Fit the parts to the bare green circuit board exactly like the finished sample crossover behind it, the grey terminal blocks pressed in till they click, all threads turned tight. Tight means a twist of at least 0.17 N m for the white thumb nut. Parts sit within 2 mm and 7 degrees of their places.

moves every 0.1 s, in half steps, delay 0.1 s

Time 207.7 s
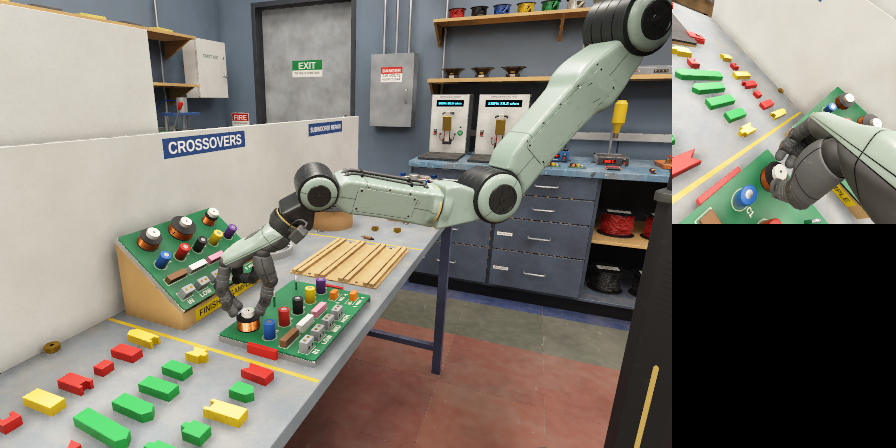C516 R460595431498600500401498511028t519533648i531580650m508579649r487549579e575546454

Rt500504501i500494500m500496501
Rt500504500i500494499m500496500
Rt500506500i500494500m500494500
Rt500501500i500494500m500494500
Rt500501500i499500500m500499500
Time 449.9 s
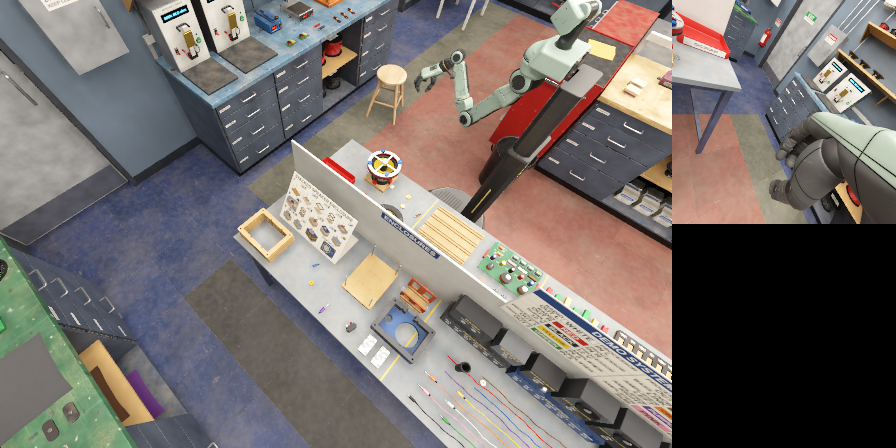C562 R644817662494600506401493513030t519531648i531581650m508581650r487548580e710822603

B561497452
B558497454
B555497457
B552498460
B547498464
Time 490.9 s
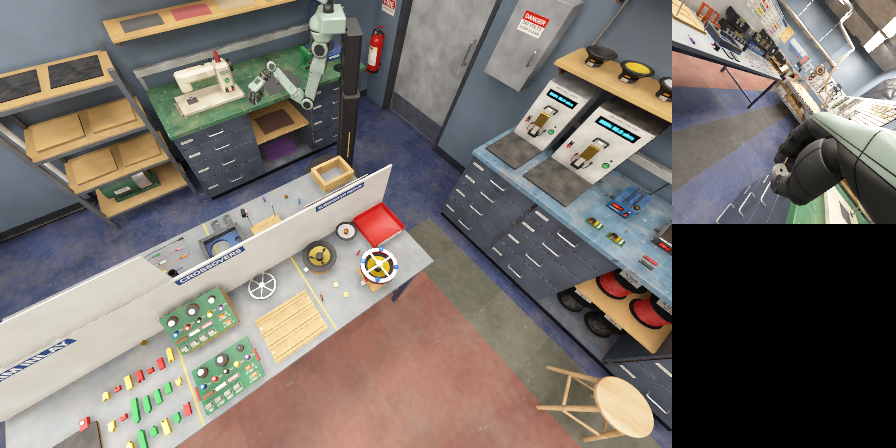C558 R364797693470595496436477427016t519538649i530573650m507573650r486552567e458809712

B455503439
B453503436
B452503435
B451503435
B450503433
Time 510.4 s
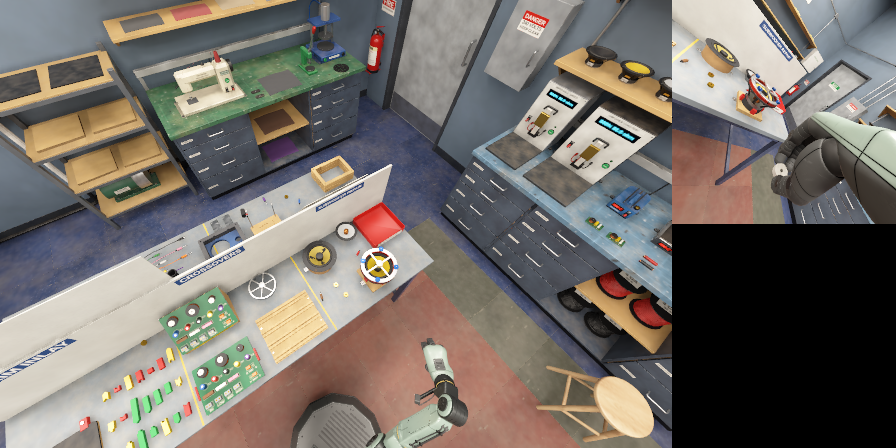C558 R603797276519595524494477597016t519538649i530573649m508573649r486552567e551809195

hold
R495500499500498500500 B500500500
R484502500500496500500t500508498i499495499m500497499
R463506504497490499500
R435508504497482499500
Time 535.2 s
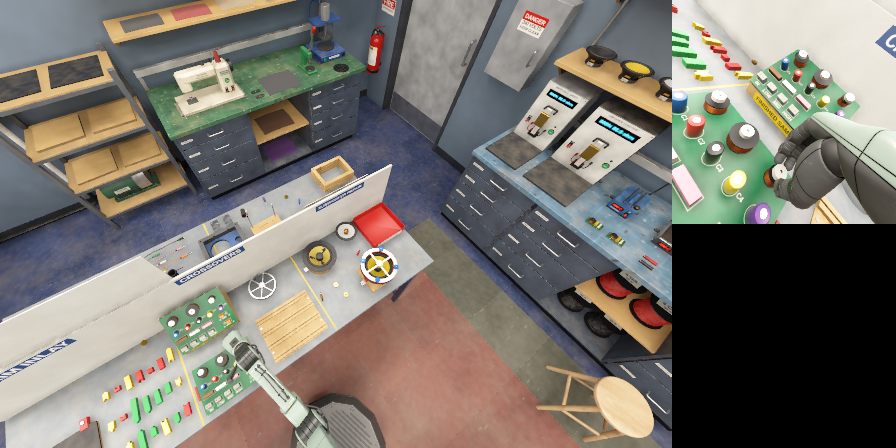C558 R397838285498600501421498561019t514536648i530573650m509575650r486551568e489798214

hold
Rt505499501i500502500r500497512
Rt506509500i500497500m499496499r500497510
Rt504498502i500502501m499501501r500498510
Rt502500501m500501501
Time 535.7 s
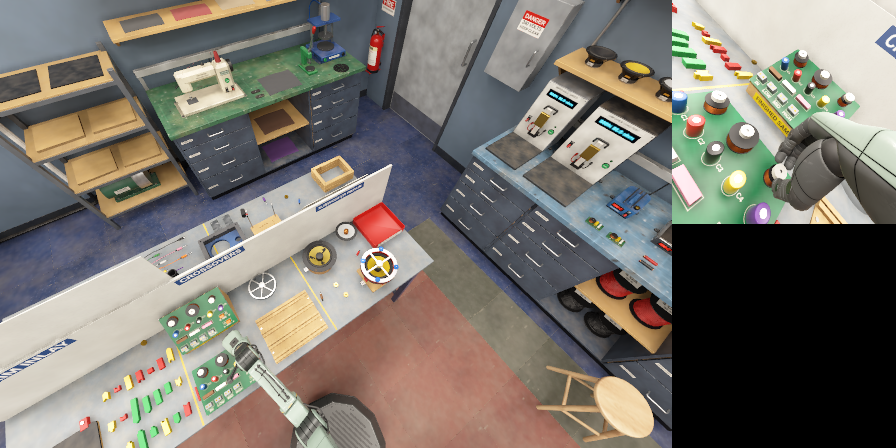C558 R398838285498600501421498561020t518536648i530575649m508575649r487548576e489798214

R501502497t502510497i499497499m500496498r500500499
Rt500501500i500501500m500501500r500500501
hold
R500500500t500498501m500502501
hold
Rt500497500i500502500m500503500
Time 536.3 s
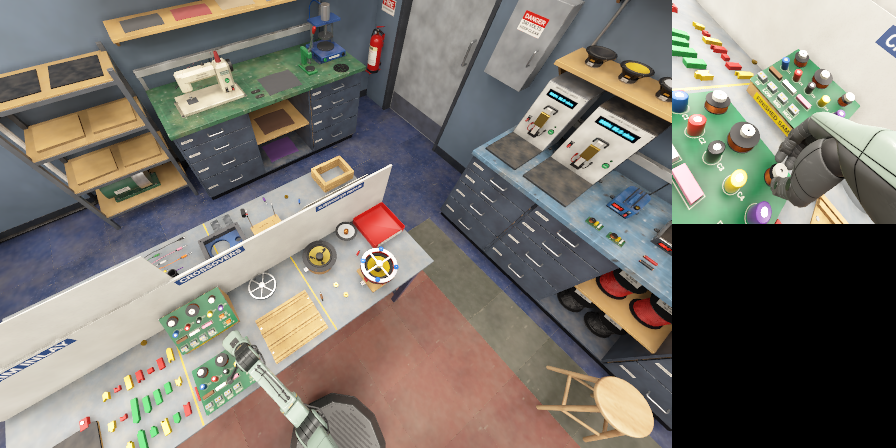C558 R398838285498600501421498561022t519536648i530576650m508576650r487548580e489798214

Rt500496500i500504500m500504500
R500498500
hold
R500496500
R500488500
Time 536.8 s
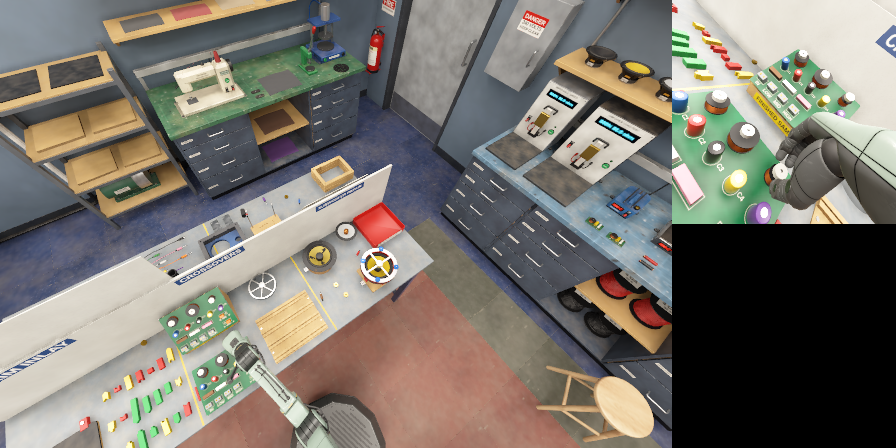C558 R398838285498600501421498561030t519532649i530581650m508581650r487548580e489798214

R502474499
R505450497
R512430493t500499500i500501500m500502500
R529422482502500503500t500495500i500505500m500505500
R547424474507500508500t500493500i500507500m500507500
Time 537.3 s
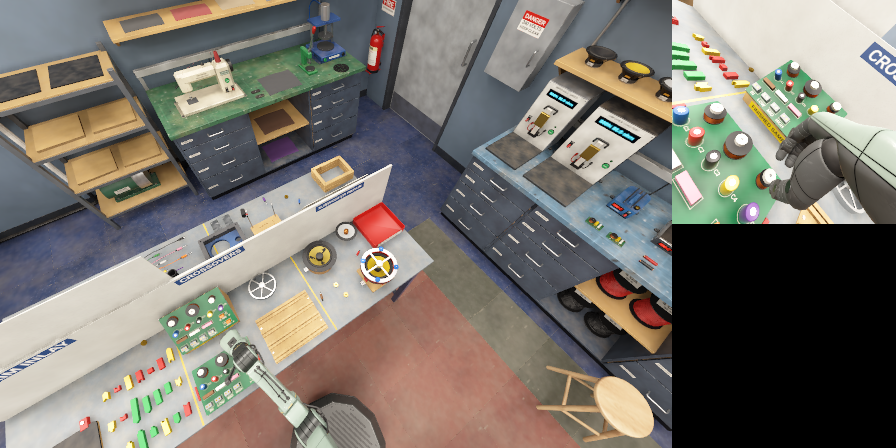C558 R400825284497600502421497561031t519531649i530581650m508582650r487548580e489797214

R558430468508500509500
R556438469506500510500
R540456478504500507500
R524476486502500503500
R509492492
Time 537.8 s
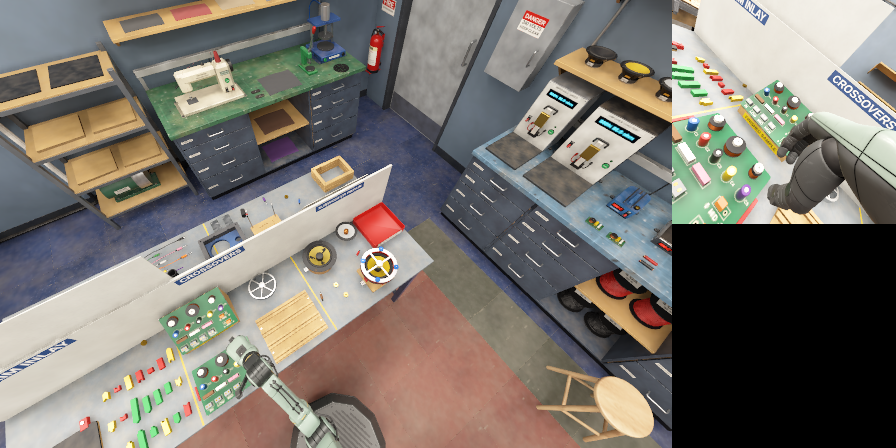C558 R412809277489599509422486560044t519525649i530588650m508588650r487548580e497803208

R502498499
hold
hold
hold
hold
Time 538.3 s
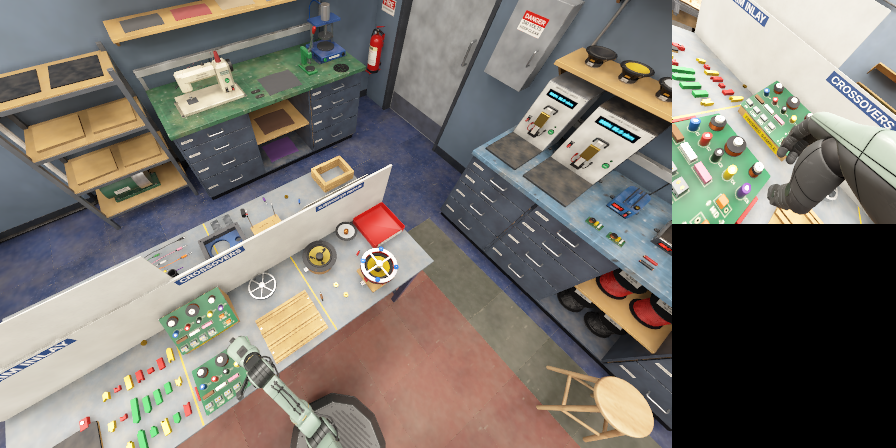C558 R413808276489599508422486560044t519525649i530588650m508588650r487548580e498803208

hold
hold
hold
hold
hold
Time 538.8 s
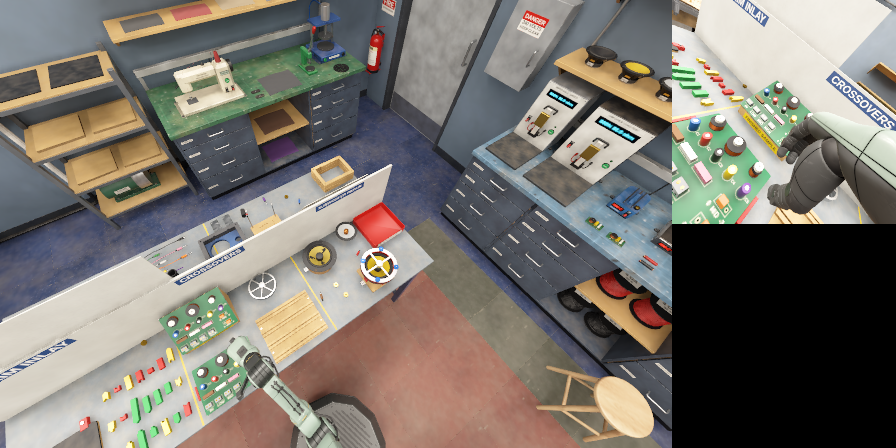C558 R413808276489599508422486561044t519525649i530588650m508588650r487548580e498803208

done
